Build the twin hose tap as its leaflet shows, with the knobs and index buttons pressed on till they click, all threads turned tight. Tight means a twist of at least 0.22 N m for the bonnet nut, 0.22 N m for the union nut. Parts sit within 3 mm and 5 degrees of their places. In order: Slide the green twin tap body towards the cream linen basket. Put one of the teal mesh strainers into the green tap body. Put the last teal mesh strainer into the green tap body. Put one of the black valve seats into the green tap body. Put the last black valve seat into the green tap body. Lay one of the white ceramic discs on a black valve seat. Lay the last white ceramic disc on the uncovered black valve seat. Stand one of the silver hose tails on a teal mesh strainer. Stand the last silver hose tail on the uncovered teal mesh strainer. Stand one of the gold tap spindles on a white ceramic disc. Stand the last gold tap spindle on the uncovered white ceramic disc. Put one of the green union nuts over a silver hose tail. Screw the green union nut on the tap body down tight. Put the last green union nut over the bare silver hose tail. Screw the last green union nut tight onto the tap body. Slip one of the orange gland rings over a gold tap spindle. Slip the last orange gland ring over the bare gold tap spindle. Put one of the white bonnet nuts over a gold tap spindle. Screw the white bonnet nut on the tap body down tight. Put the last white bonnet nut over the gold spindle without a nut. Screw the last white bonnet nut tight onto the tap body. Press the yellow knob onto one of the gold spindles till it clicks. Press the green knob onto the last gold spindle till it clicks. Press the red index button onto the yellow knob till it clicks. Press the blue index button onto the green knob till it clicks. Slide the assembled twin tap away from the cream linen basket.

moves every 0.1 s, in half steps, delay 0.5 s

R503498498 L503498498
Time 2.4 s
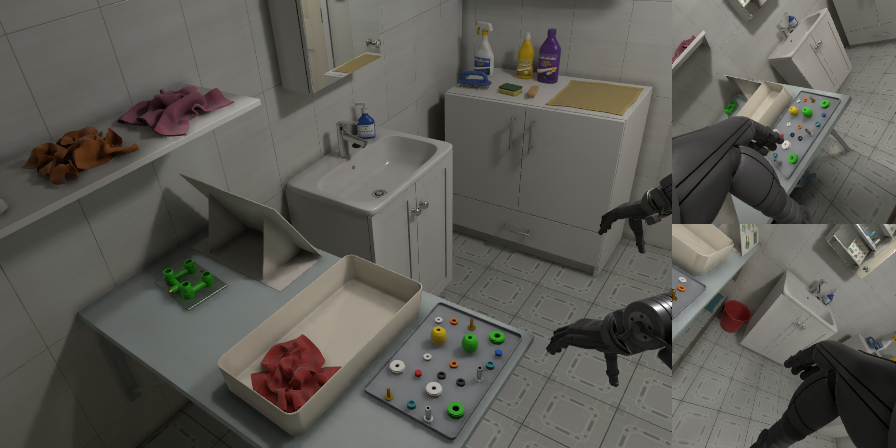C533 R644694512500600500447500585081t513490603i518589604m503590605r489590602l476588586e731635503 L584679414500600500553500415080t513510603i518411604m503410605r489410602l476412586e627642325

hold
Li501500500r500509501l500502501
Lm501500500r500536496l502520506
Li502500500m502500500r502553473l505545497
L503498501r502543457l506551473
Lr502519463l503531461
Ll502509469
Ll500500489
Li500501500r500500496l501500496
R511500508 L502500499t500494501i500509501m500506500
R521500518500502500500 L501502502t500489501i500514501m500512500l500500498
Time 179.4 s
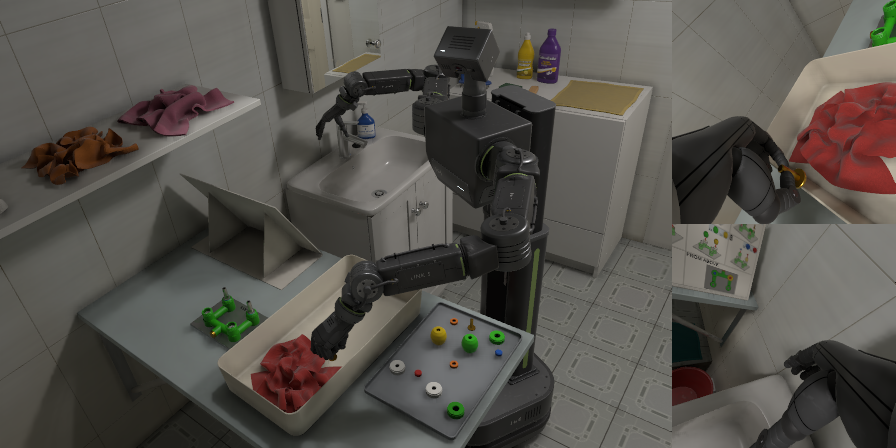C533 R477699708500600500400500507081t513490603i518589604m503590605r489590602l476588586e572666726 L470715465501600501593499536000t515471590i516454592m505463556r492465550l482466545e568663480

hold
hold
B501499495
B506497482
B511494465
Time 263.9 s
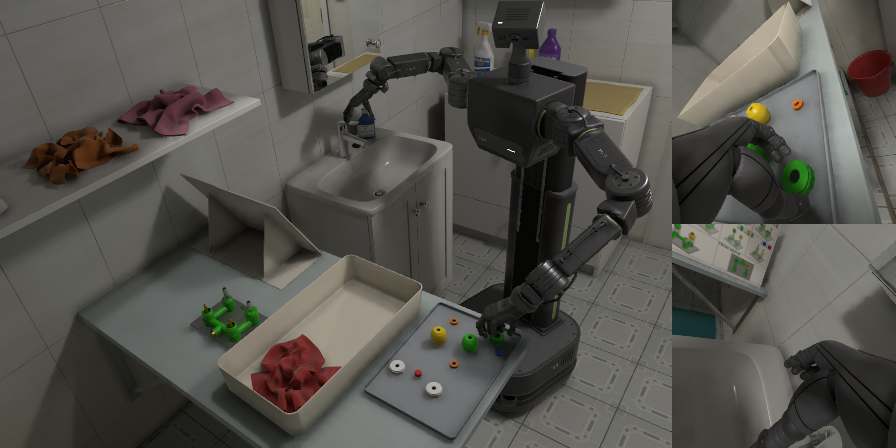C533 R502699736500600500401500489081t513490603i518589604m503590605r489590602l476588586e593666771 L571744497500600500599500484044t513490605i520432605m506432605r491466555l482468550e651673529

hold
hold
Lt500497500i500503500m500503500
Lt500494500i500505500m500505500
Lm500505500
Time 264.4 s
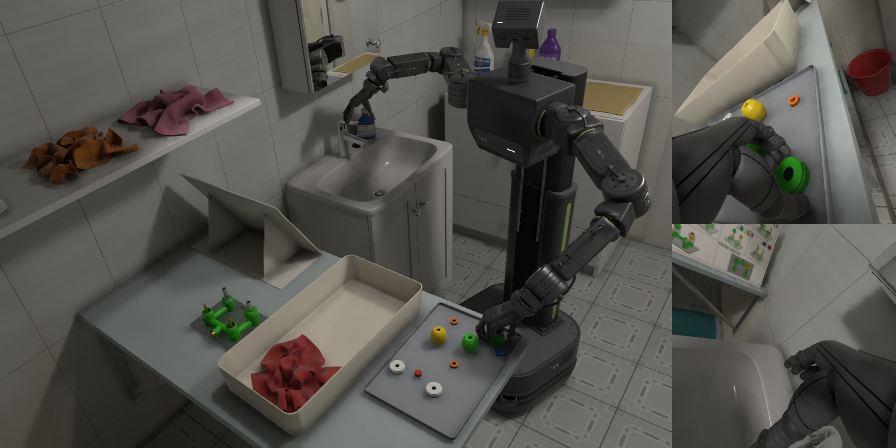C533 R502699736500600500401500489081t513490603i518589604m503590605r489590602l476588586e593666771 L571746497500600500599500484044t513490605i520432605m506432605r491466555l482468550e650674529

Lt500495500i500505500m500505500
Lt500496500i500505500m500505500
Lt500501500i500505500m500505500
Lt500497499i500501499m500501499
Lt500491498i500501499m500502498r500500499l500499499
L503498501t501486498i500502500m500503499r500500498l501500498
L501488502t501489498i500504500l501500498
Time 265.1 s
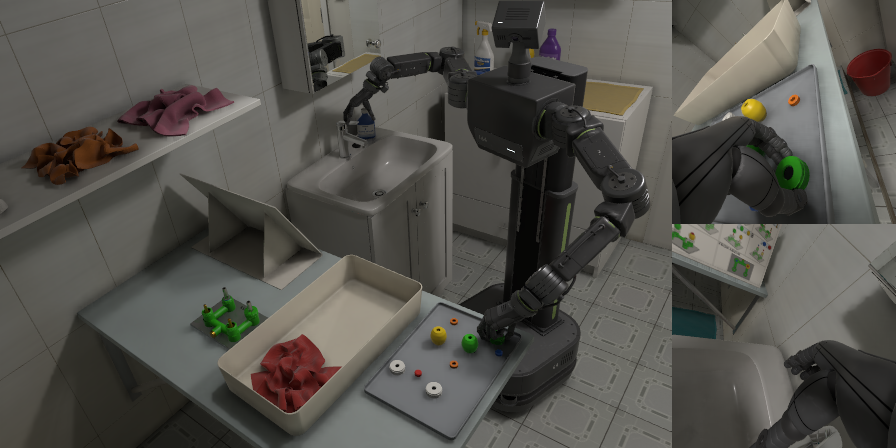C533 R502699736500600500401500489081t513490603i518589604m503590605r489590602l476588586e593666771 L571746497500600500599500484034t513484605i520437605m505438605r491466555l482468550e650674529

L501478502500496500500i499506499m500506499r500500498l501500498
L501464502500488500500r500500498l501500498
L501454502500480500500r500500498
L501440502500472500500r500500498l500500498
L503430501500464500500
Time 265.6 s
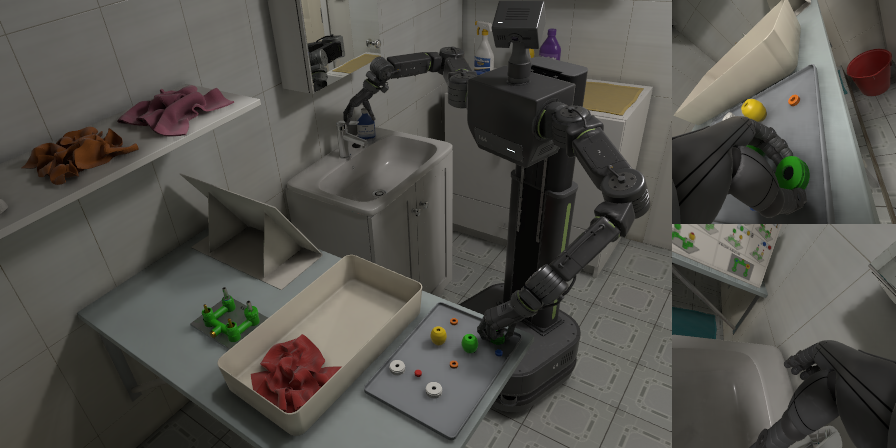C533 R502699736500600500401500489081t513490603i518589604m503590605r489590602l476588586e593666771 L571746497500600500599500484031t513483604i520438605m506439605r491466554l482467549e650674529

L503420501500460500500t501490498r500500498l500500498
L501416502501456502500
L501414502501454502500r500499498l500499499
L501414502500454500500
L501412502500454500500
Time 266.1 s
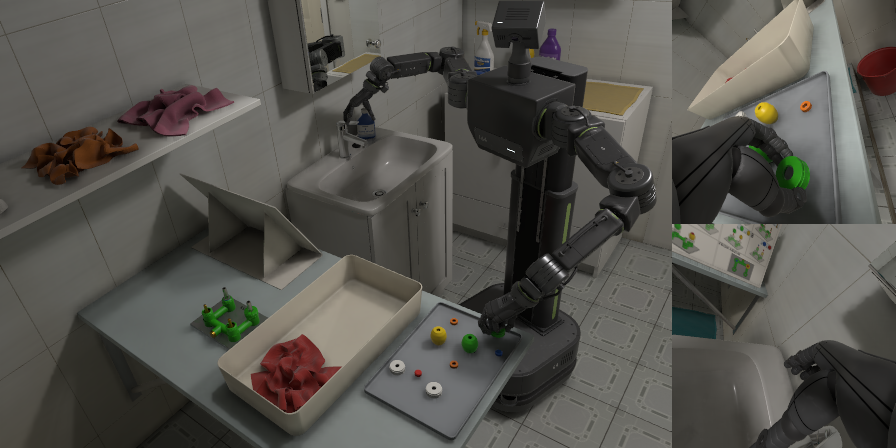C533 R502699736500600500401500489081t513490603i518589604m503590605r489590602l476588586e593666771 L571739497500600500600500494031t513483604i520439605m506440605r492466551l483467546e653670529

L501412502500454500500e515470506
L501412502500454500500r500499499l500499499
L501416502500456500500
L501424502500460500500
L500436500500466500500
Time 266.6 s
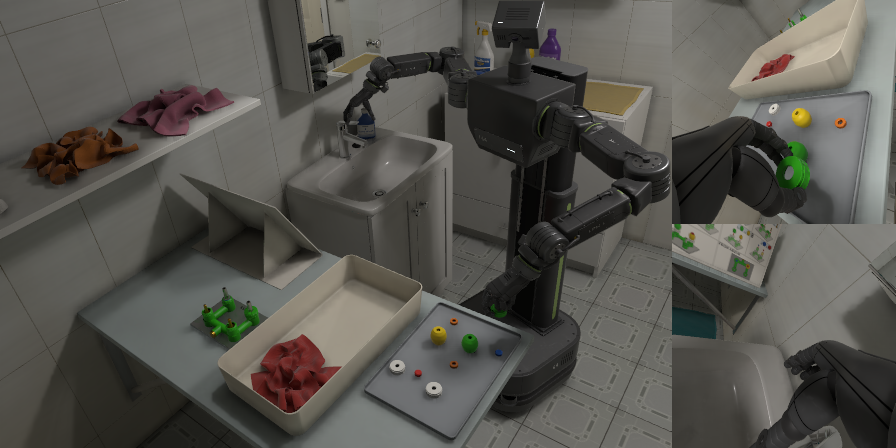C533 R502699736500600500401500489081t513490603i518589604m503590605r489590602l476588586e593666771 L571722497500600500597500525031t513483604i520439605m506440605r492465548l482466544e661664530

L503458501500476500500
L503478501
hold
hold
hold
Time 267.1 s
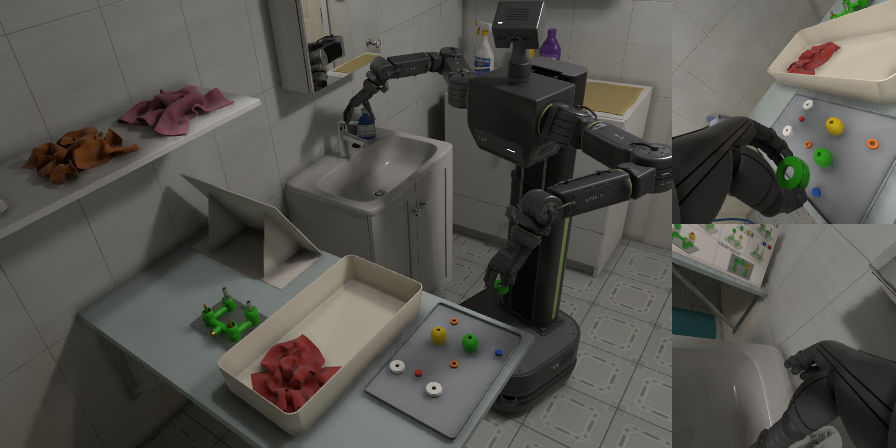C533 R502699736500600500401500489081t513490603i518589604m503590605r489590602l476588586e593666771 L571704497500600500584500555031t513483604i520439605m506440605r492464548l482465543e663659530

hold
B503501495
B510504485
B517507474
B524510463
B530512454
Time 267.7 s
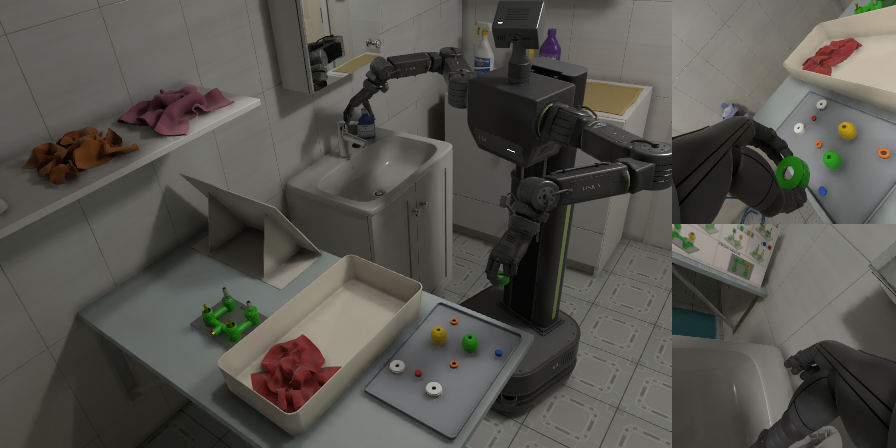C533 R502699736500600500401500489081t513490603i518589604m503590605r489590602l476588586e593666771 L571699497500600500577500563031t513483604i520439605m506440605r492464548l482465543e662657530

B536514445
B541516437
B546517431
B549518426
B551518422
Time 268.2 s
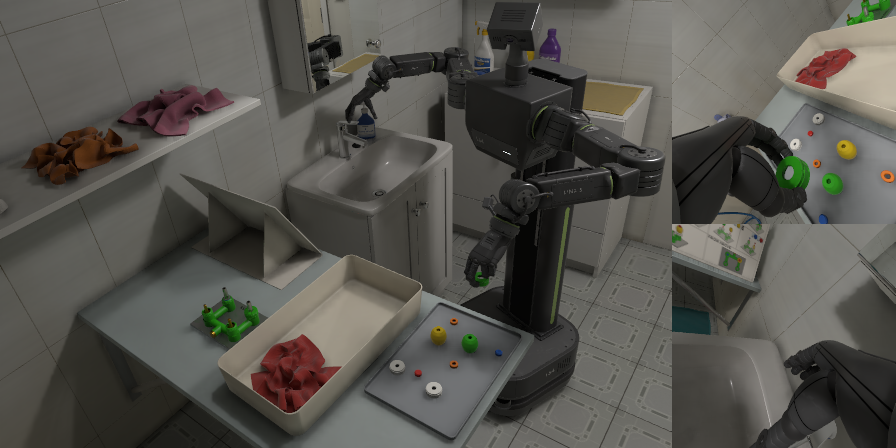C533 R505699740500600499400500496081t513490603i518589604m503590605r489590602l476588586e597666768 L556699496500600500582500557031t513483604i520439605m506440605r492464548l482465543e649657523

B553519420
B553519419
B552519420
Lt500490498i500505499 B551518423
B549517427
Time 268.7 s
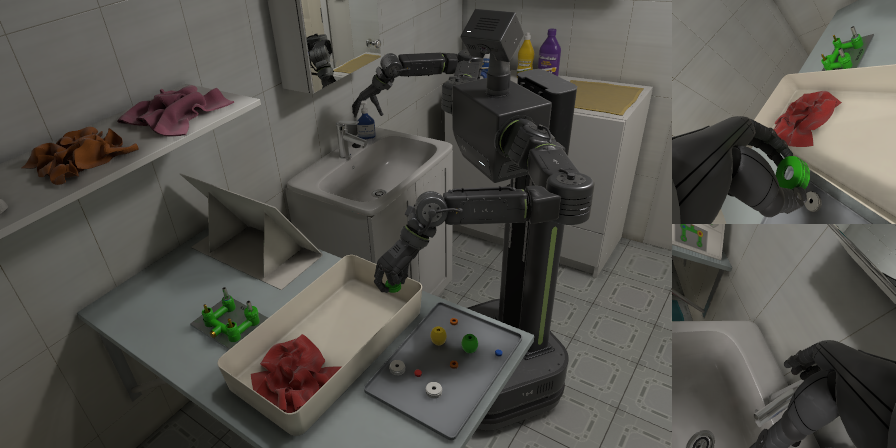C533 R511699749500600500402500519081t513490603i518589604m503590605r489590602l476588586e608666755 L504699500500600500593500536031t513483604i520439605m506440605r492464548l482465543e601657504

B545516432
B540515439
B534513447
B528511456
B522509466
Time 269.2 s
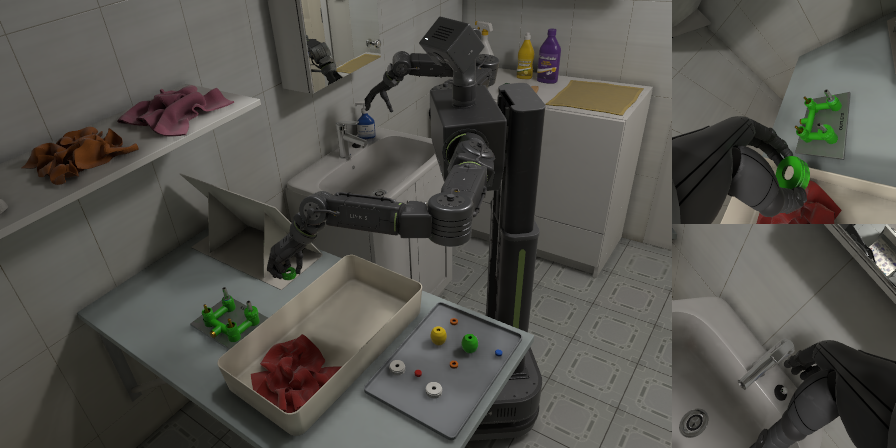C533 R523699758500600500412500547081t513490603i518589604m503590605r489590602l476588586e617666736 L442699522500600500600500508031t513483604i520439605m506440605r492464548l482465543e537657498

B515507476
B508504487
hold
hold
hold
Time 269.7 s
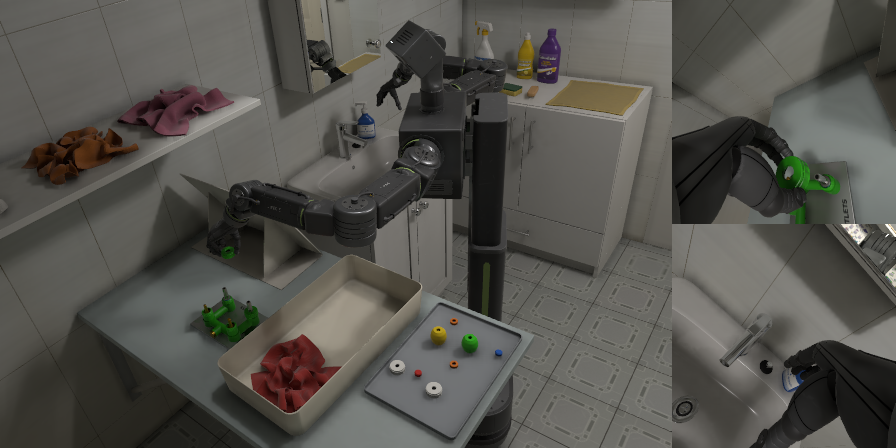C533 R532699763500600500424500565081t513490603i518589604m503590605r489590602l476588586e620666720 L403699550500600500599500486031t513483604i520439605m506440605r492464548l482465543e491657506

hold
hold
hold
hold
hold
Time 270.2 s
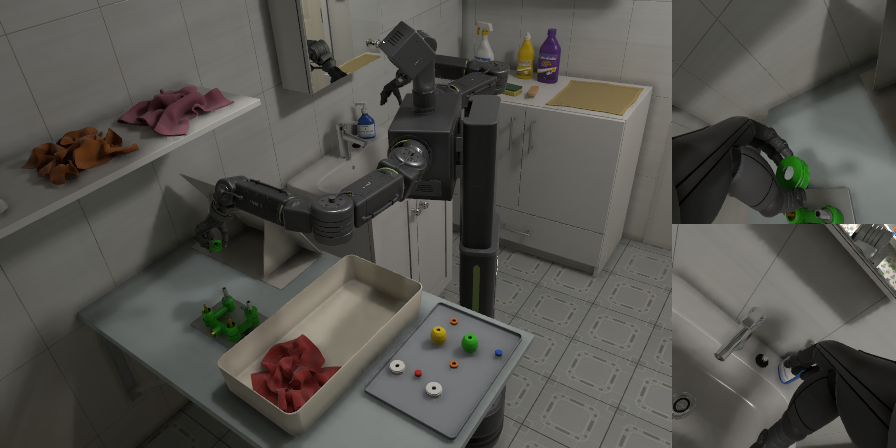C533 R535699763500600500427500569081t513490603i518589604m503590605r489590602l476588586e620666717 L396699557500600500598500481031t513483604i520439605m506440605r492464548l482465543e481657509

L494510491500492500500
L481524482500482500500
L469540471500470500500
L464550466500462500500
L471556463500458502500
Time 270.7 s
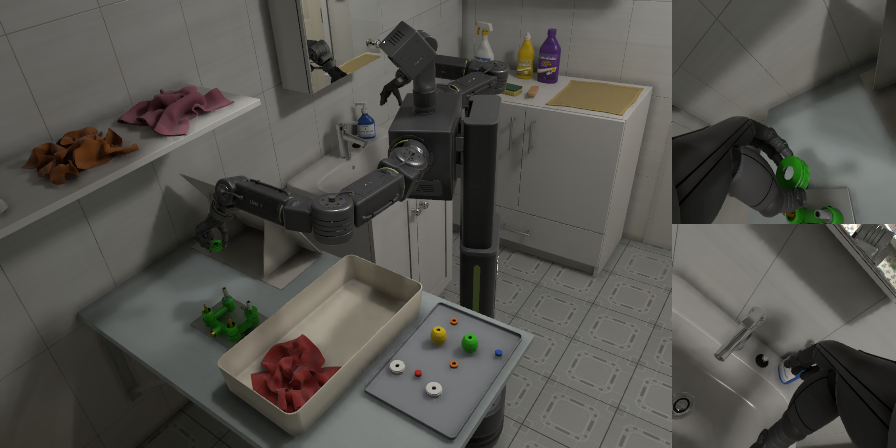C533 R535699763500600500427500569081t513490603i518589604m503590605r489590602l476588586e620666717 L396699557500600500598500481031t513483604i520439605m506440605r492464548l482465543e481657509

L482560466500458502500
L504562470500458502500
L523562476500458502500
L534560482500460502500
L537554489500466500500
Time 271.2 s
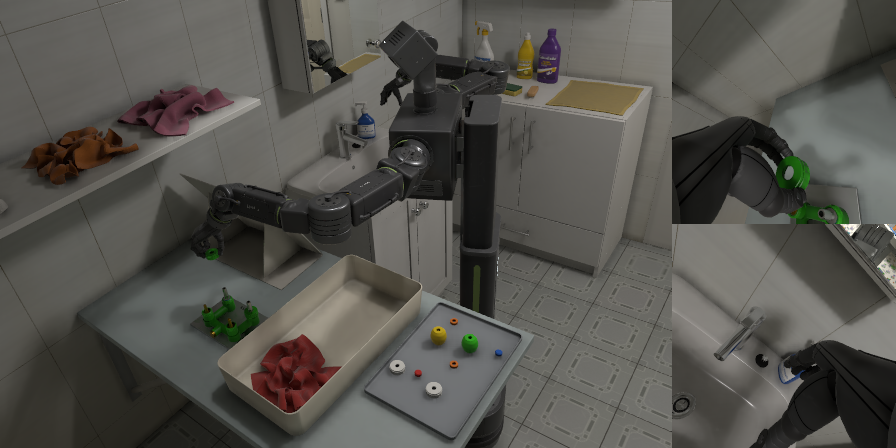C533 R535699763500600500427500569081t513490603i518589604m503590605r489590602l476588586e620666717 L392705553501600500600499495031t513483604i520439605m506440605r492464548l482465543e478658511

L529546496500474500500
L521536498500482500500
L513522498
Lt502490499m499506498
hold
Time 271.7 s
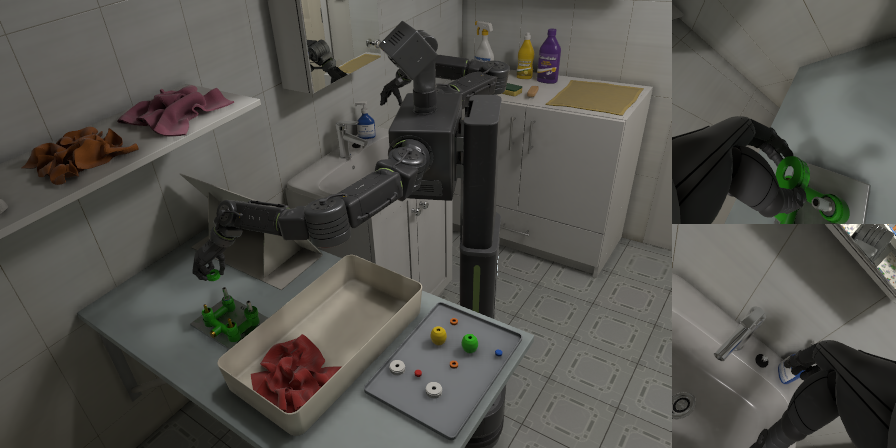C533 R535699763500600500427500569081t513490603i518589604m503590605r489590602l476588586e620666717 L392718547500600500597500526031t513483604i520439605m506440605r492464548l482465543e478661511

hold
hold
L502506498
L500514498t500489498m500505498
L500520498e495500505
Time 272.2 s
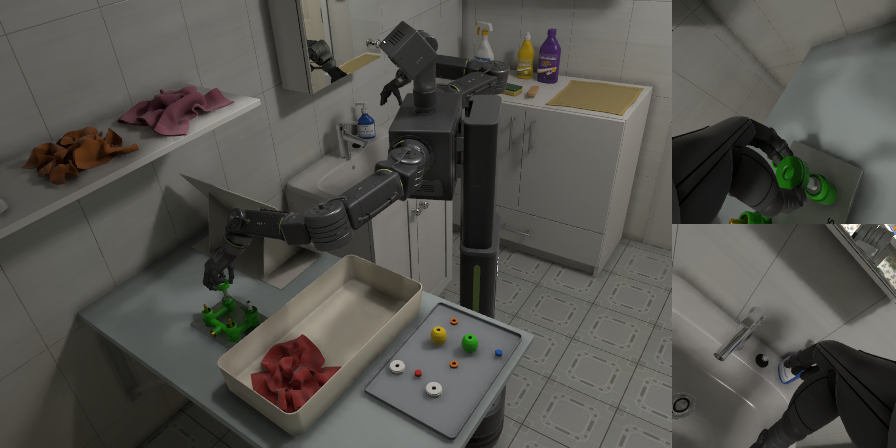C533 R535699763500600500427500569081t513490603i518589604m503590605r489590602l476588586e620666717 L396725547500600500592500538031t513483604i520439605m506440605r492464548l482465543e478663511

L502524498e493498507
L502526498
L502528500
L502528498
L502528498
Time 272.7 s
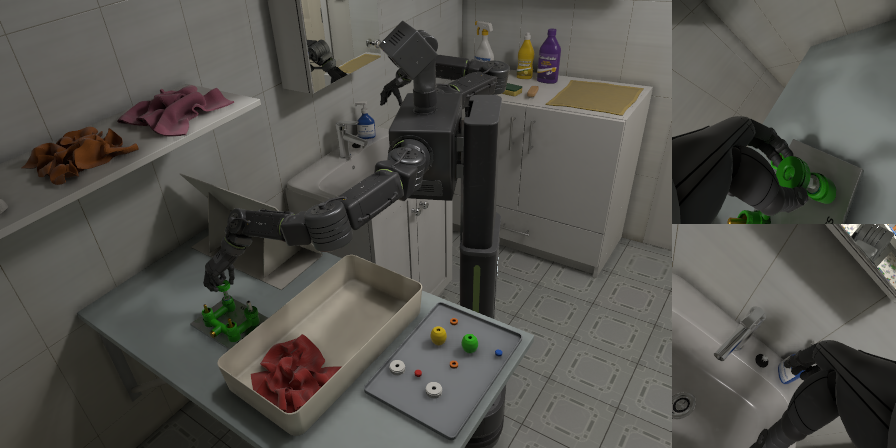C533 R535699763500600500427500569081t513490603i518589604m503590605r489590602l476588586e620666717 L396726547500600500592500538031t514483605i520439605m505440605r492464548l482465543e478663511

L502522498t499489498
L502518498
L502512500
L502508500
hold
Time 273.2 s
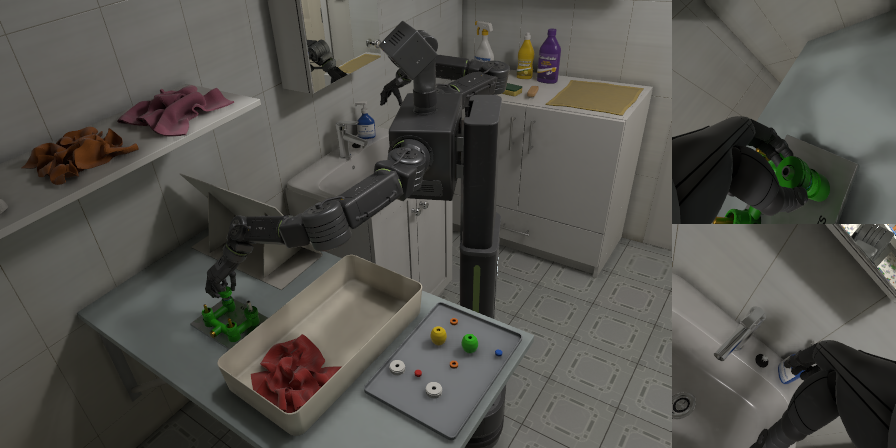C533 R535699763500600500427500569081t513490603i518589604m503590605r489590602l476588586e620666717 L396732547500600500592500538031t514483605i520439605m505440605r492464548l482465543e476664512

hold
hold
L500502500500542498500t501484496i499507499m500507498
L500502502500584498500t501480495i499509498m500508498
L502502500500610498500t501479495i499510498m500509498
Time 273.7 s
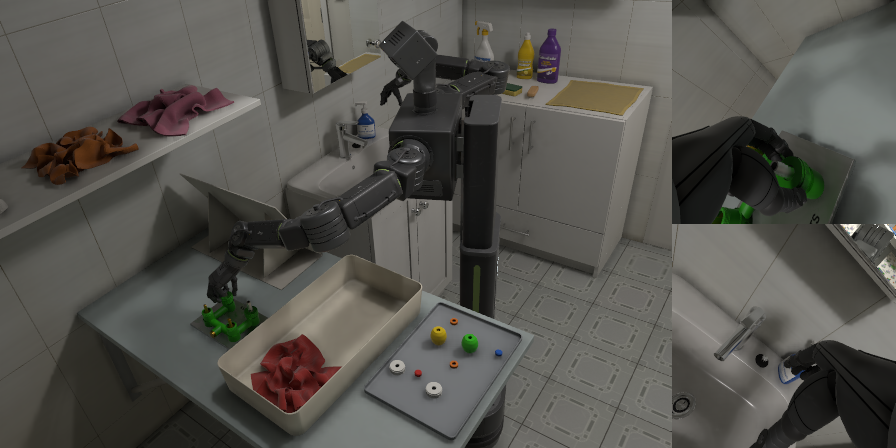C533 R535699763500600500427500569081t513490603i518589604m503590605r489590602l476588586e620666717 L396736546500600500592500538031t513483605i520439605m505440605r492464548l482465543e475665513

L502502500500612500500t502480495
L502502500502608502500m500510497
L502502500502604502500
L500502498502602502500
L502502500502610502500
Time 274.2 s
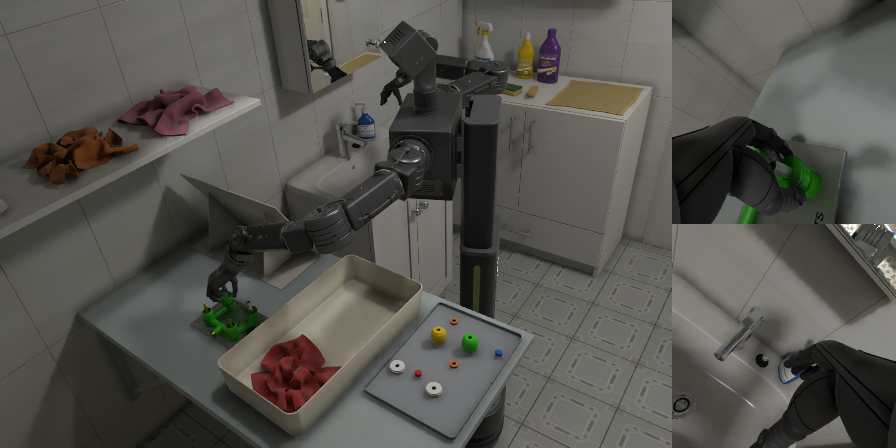C533 R535699763500600500427500569081t513490603i518589604m503590605r489590602l476588586e620666717 L396736547502600500599498511030t512482604i520440605m505440605r492464548l482465543e477665511

L502502500504620501500
L502502502504630501500
L504500503506628501500
L504500503506594501500
L506500501504554499500
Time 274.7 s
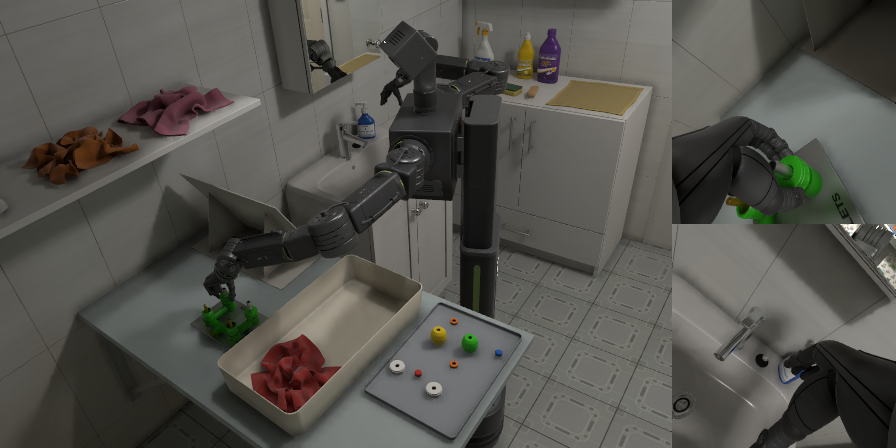C533 R535699763500600500427500569081t513490603i518589604m503590605r489590602l476588586e620666717 L396736547501600498579498439029t513482604i520439605m505440605r492464548l482465543e479667509

L506500501
hold
hold
hold
L504500501498488500500t501489498i499506499m500505499
